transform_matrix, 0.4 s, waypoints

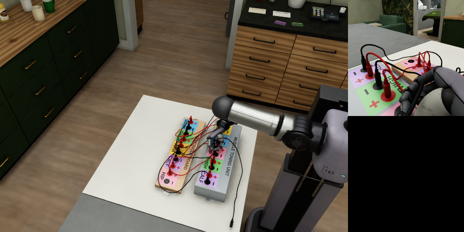R 14 -445 98, 66 40 -64, 53 -85 1, 0, tips 11 34 88, 17 40 90, 6 39 52, -9 36 47. Base. Camera 916 -309 1185, -67 -26 -69, -37 93 1
matrix: 0.534 0.529 0.660 0.014 0.345 -0.849 0.400 -0.445 0.772 0.014 -0.635 0.098; gripper: 0.000; thumb: 0.011 0.034 0.088; index: 0.017 0.040 0.090; middle: 0.006 0.039 0.052; ring: -0.009 0.036 0.047
base: 0.000 0.000 0.000

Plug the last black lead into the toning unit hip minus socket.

matrix: 0.519 0.528 0.672 0.016 0.368 -0.848 0.382 -0.443 0.772 0.049 -0.634 0.089; thumb: 0.019 0.057 0.072; index: 0.022 0.021 0.072; middle: 0.006 0.038 0.052
